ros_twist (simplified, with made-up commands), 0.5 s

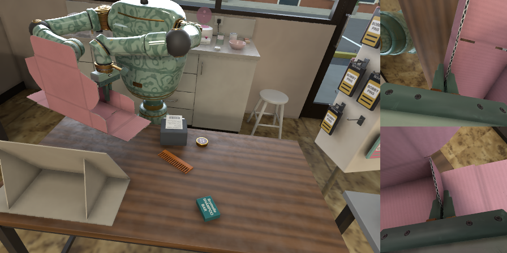R 513 -125 179, 49 -3 -87, -6 -100 0, 2. L 424 50 198, 0 -1 -100, 100 -6 0, 3. Base. Camera 1089 694 686, -76 -30 -57, -42 90 8

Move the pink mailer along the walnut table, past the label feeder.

right_twist: {linear: {x: -0.003, y: 0.028, z: -0.176}, angular: {x: 0.02, y: 0.03, z: 0.06}}
right_gripper: {position: 0.000}
left_twist: {linear: {x: 0.001, y: 0.017, z: -0.174}, angular: {x: -0.03, y: -0.02, z: 0.05}}
left_gripper: {position: 0.000}
cmd_vel: {linear: {x: 0.000, y: 0.000}, angular: {z: 0.000}}
